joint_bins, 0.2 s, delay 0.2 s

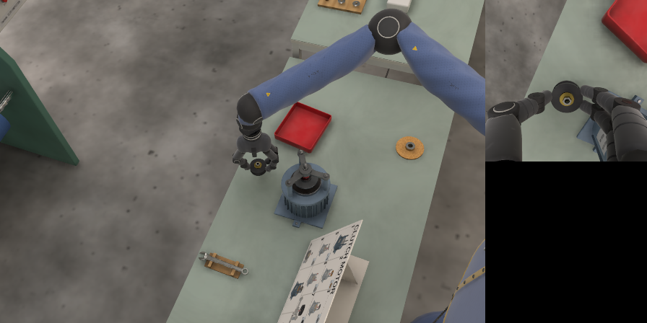R joints 107 16 -126 79 -63 22 -63, 902 -95 72, -1 0 -100, -82 -58 1, 48, tips 0 -36 176, 15 34 178, -15 35 178. Torso joints 626. Base. Camera 239 701 1700, 37 -40 -84, -83 -54 -11

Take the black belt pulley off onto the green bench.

124 127 127 126 130 126 127 56 128 128 128 128 128 128 128 128 128 128 128 128 128
